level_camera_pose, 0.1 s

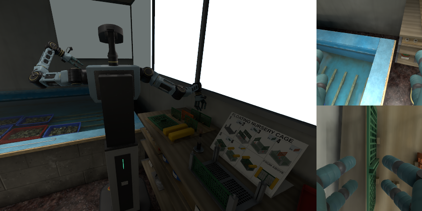R 421 485 1278, 26 96 -13, -86 17 -48, 32, tips 18 -24 131, 19 24 131, -19 24 131, -19 -24 131. L -702 102 1311, 55 60 58, 62 17 -76, 112, tips 19 66 131, 19 -66 131, -19 -66 131, -19 66 131. Base. Camera 641, 1 34 94, 100 -2 0
R605621570526596487414517452032t500500500i500500500m500500500r500500500 L325525578555560558562517424112t500500500i500500500m500500500r500500500 B500500500

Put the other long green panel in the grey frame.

R602624581518596480413507452032 L324526578
